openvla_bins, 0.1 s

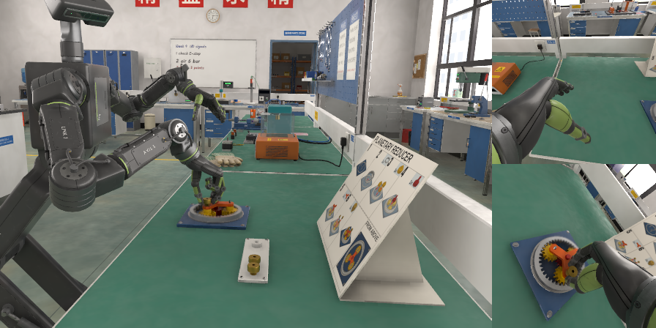R -111 99 1170, -2 98 20, 88 -8 46, 18, tips 16 30 124, 23 63 125, 6 63 125, -9 40 58, -21 40 53. L -143 -179 1595, 16 93 -34, -95 5 -32, 96, tips 15 12 123, 21 -106 124, 4 -106 125, -13 -107 122, -28 -104 102. Base. Camera 399, 2 -98 -20

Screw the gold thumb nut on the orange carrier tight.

128 128 128 128 165 136 9 127 121 131 128 131 129 128 131 130 129 128 129 128 128 128 128 128 128 128 128 128 255 128 128 128 128 128 128 128 128 128 128 128 128 128 128 128 128 128 128
